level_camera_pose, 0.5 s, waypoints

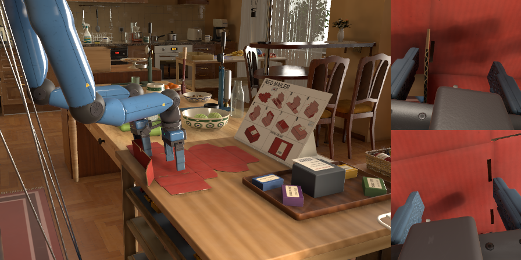R -65 500 1390, 9 100 4, 40 0 -92, 94. L -188 500 1501, 17 98 -11, 40 -17 -90, 93. Base. Camera 1310, 0 27 96, 100 -1 0
R484625597509600504540500408094 L453625625517598489540483410093 B500500500

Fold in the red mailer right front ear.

R473608580523597510540500409054 L455628626508600503541499409093
